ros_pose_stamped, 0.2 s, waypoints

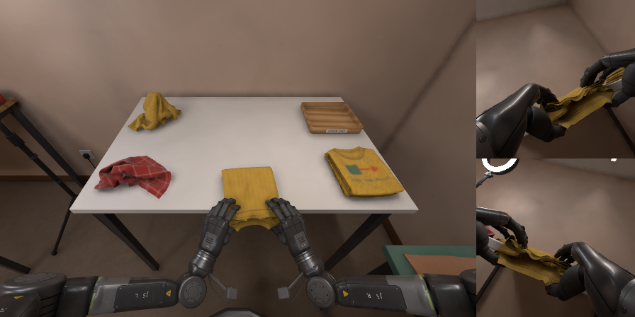R 419 -102 769, 77 45 -44, 46 8 88, 57, tips 15 21 124, 21 94 125, 4 92 125, -13 90 121, -27 76 109. L 418 9 769, 78 -45 -44, -46 8 -88, 48, tips 15 -21 124, 21 -77 126, 4 -91 125, -13 -91 121, -28 -74 109. Base. Head 0 42. Camera 109 -1 1348, 69 0 -72, 0 -100 0
right_pose: {position: {x: 0.4190, y: -0.1018, z: 0.7690}, orientation: {x: 0.482, y: 0.700, z: 0.477, w: 0.225}}
right_gripper: {position: 0.0569}
right_thumb: {thumb_x: 0.0149, thumb_y: 0.0209, thumb_z: 0.1244}
right_index: {index_x: 0.0209, index_y: 0.0936, index_z: 0.1251}
right_middle: {middle_x: 0.0039, middle_y: 0.0920, middle_z: 0.1252}
right_ring: {ring_x: -0.0126, ring_y: 0.0896, ring_z: 0.1214}
right_little: {little_x: -0.0273, little_y: 0.0762, little_z: 0.1092}
left_pose: {position: {x: 0.4180, y: 0.0094, z: 0.7691}, orientation: {x: -0.483, y: 0.699, z: -0.477, w: 0.225}}
left_gripper: {position: 0.0479}
left_thumb: {thumb_x: 0.0151, thumb_y: -0.0212, thumb_z: 0.1243}
left_index: {index_x: 0.0214, index_y: -0.0773, index_z: 0.1259}
left_middle: {middle_x: 0.0039, middle_y: -0.0909, middle_z: 0.1252}
left_ring: {ring_x: -0.0128, ring_y: -0.0906, ring_z: 0.1212}
left_little: {little_x: -0.0275, little_y: -0.0740, little_z: 0.1094}
base: {forward: 0.0000, left: 0.0000, turn_left: 0.000}
head: {pan: 0.000, tilt: 0.732}

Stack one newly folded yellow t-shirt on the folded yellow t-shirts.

right_pose: {position: {x: 0.4201, y: -0.1012, z: 0.7724}, orientation: {x: 0.482, y: 0.700, z: 0.477, w: 0.225}}
right_gripper: {position: 0.0300}
right_thumb: {thumb_x: 0.0169, thumb_y: 0.0449, thumb_z: 0.1174}
right_index: {index_x: 0.0209, index_y: 0.0766, index_z: 0.1251}
right_middle: {middle_x: 0.0039, middle_y: 0.0840, middle_z: 0.1242}
right_ring: {ring_x: -0.0126, ring_y: 0.0856, ring_z: 0.1214}
right_little: {little_x: -0.0273, little_y: 0.0883, little_z: 0.1092}
left_pose: {position: {x: 0.4190, y: 0.0090, z: 0.7714}, orientation: {x: -0.483, y: 0.700, z: -0.476, w: 0.225}}
left_gripper: {position: 0.0195}
left_thumb: {thumb_x: 0.0171, thumb_y: -0.0482, thumb_z: 0.1163}
left_index: {index_x: 0.0204, index_y: -0.0643, index_z: 0.1229}
left_middle: {middle_x: 0.0039, middle_y: -0.0809, middle_z: 0.1242}
left_ring: {ring_x: -0.0128, ring_y: -0.0856, ring_z: 0.1212}
left_little: {little_x: -0.0275, little_y: -0.0815, little_z: 0.1093}
base: {forward: -0.0001, left: 0.0000, turn_left: 0.000}
head: {pan: -0.003, tilt: 0.731}
